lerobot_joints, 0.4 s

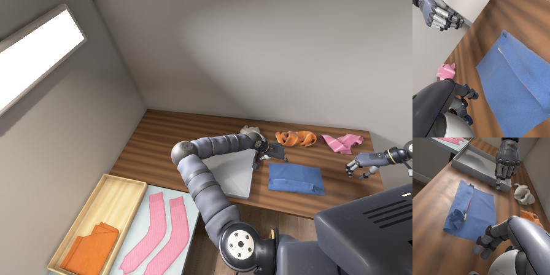R joints 68 58 -78 91 119 -64 -55, 486 -220 101, -19 12 -98, 20 98 8, 24, tips 15 28 124, 24 66 125, 7 67 125, -10 41 66, -21 39 59. L joints 93 45 -116 100 109 -29 -54, 533 116 82, 26 -1 -97, -2 100 -2, 71, tips 15 12 123, 15 -106 124, 6 -43 76, -10 -40 66, -22 -39 60. Torso joints 670. Base. Camera -27 213 972, 58 24 -78, 21 -97 -14
{"right_j1.pos": 67.8, "right_j2.pos": 58.5, "right_j3.pos": -78.4, "right_j4.pos": 91.4, "right_j5.pos": 119.5, "right_j6.pos": -64.5, "right_j7.pos": -54.9, "right_grip.pos": 25, "right_thumb_x.pos": 14.6, "right_thumb_y.pos": 27.6, "right_thumb_z.pos": 124.3, "right_index_x.pos": 23.5, "right_index_y.pos": 66.2, "right_index_z.pos": 125.3, "right_middle_x.pos": 6.5, "right_middle_y.pos": 66.6, "right_middle_z.pos": 125.4, "right_ring_x.pos": -10.0, "right_ring_y.pos": 40.6, "right_ring_z.pos": 65.9, "right_little_x.pos": -21.5, "right_little_y.pos": 39.5, "right_little_z.pos": 59.2, "left_j1.pos": 93.3, "left_j2.pos": 44.9, "left_j3.pos": -115.6, "left_j4.pos": 100.1, "left_j5.pos": 109.3, "left_j6.pos": -28.8, "left_j7.pos": -53.7, "left_grip.pos": 74, "left_thumb_x.pos": 14.8, "left_thumb_y.pos": 12.0, "left_thumb_z.pos": 123.1, "left_index_x.pos": 15.2, "left_index_y.pos": -105.6, "left_index_z.pos": 123.6, "left_middle_x.pos": 6.0, "left_middle_y.pos": -43.3, "left_middle_z.pos": 76.5, "left_ring_x.pos": -9.9, "left_ring_y.pos": -40.4, "left_ring_z.pos": 66.0, "left_little_x.pos": -21.6, "left_little_y.pos": -39.4, "left_little_z.pos": 59.7, "t1.pos": 670.1, "forward.pos": 0.0, "left.pos": 0.0, "turn_left.pos": 0.0}

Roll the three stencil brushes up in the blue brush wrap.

{"right_j1.pos": 67.8, "right_j2.pos": 58.5, "right_j3.pos": -78.4, "right_j4.pos": 91.3, "right_j5.pos": 119.5, "right_j6.pos": -64.5, "right_j7.pos": -54.9, "right_grip.pos": 38, "right_thumb_x.pos": 14.6, "right_thumb_y.pos": 11.6, "right_thumb_z.pos": 126.3, "right_index_x.pos": 21.5, "right_index_y.pos": 85.2, "right_index_z.pos": 128.3, "right_middle_x.pos": 5.5, "right_middle_y.pos": 50.6, "right_middle_z.pos": 111.4, "right_ring_x.pos": -10.0, "right_ring_y.pos": 40.6, "right_ring_z.pos": 65.8, "right_little_x.pos": -21.3, "right_little_y.pos": 39.2, "right_little_z.pos": 59.3, "left_j1.pos": 93.2, "left_j2.pos": 44.9, "left_j3.pos": -115.6, "left_j4.pos": 100.1, "left_j5.pos": 109.3, "left_j6.pos": -28.8, "left_j7.pos": -53.7, "left_grip.pos": 75, "left_thumb_x.pos": 14.8, "left_thumb_y.pos": 12.2, "left_thumb_z.pos": 123.0, "left_index_x.pos": 15.3, "left_index_y.pos": -105.0, "left_index_z.pos": 123.8, "left_middle_x.pos": 6.0, "left_middle_y.pos": -43.3, "left_middle_z.pos": 74.4, "left_ring_x.pos": -9.9, "left_ring_y.pos": -40.4, "left_ring_z.pos": 66.0, "left_little_x.pos": -21.4, "left_little_y.pos": -39.4, "left_little_z.pos": 59.8, "t1.pos": 670.1, "forward.pos": 0.0, "left.pos": 0.0, "turn_left.pos": 0.0}
